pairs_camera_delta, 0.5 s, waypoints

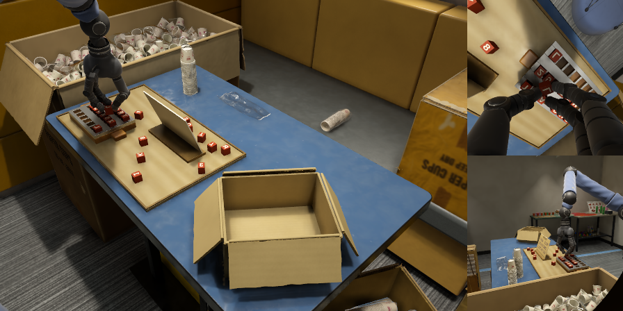R -388 -161 1244, -6 73 68, -99 -15 7, 10, tips 0 -17 175, 15 20 178, -15 10 175. Base. Camera 1492, 0 -78 -62

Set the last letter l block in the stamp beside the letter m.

position x=-81 y=-44 z=+58 rotation rx=+1.2 ry=-18.8 rz=-11.9 grip=-10 thumb thumb_x=+0 thumb_y=+7 thumb_z=-3 index index_x=+0 index_y=-10 index_z=-3 middle middle_x=+0 middle_y=+1 middle_z=+0 | base forward=+0 left=+0 turn_left=+0.0
